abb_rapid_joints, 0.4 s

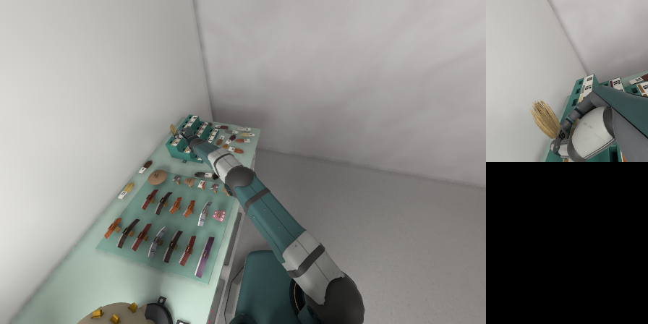R joints -50 76 39 -6 82, 612 714 120, 1 94 -33, 100 -4 -8, 11, tips 16 28 125, 15 63 126, 7 44 67. Torso joints 478. Base. Head 13 50. Camera 15 191 715, 63 15 -77, 23 -97 0
MoveAbsJ [-50.0,75.9,38.5,-6.4,81.6], vmax, fine, tool0;
g_MoveTo 10.6;
Set_thumb [15.6,27.6,124.7];
Set_index [15.5,63.0,125.7];
Set_middle [6.7,43.6,66.6];
Set_torso [477.8];
Set_base [0.0,0.0,0.0];
Set_head [13.3,50.0];

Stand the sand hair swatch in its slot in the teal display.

MoveAbsJ [-50.0,76.0,38.5,-6.5,81.6], vmax, fine, tool0;
g_MoveTo 18.2;
Set_thumb [15.5,21.8,124.9];
Set_index [15.4,68.8,125.9];
Set_middle [6.7,43.7,66.8];
Set_base [0.2,0.0,0.0];
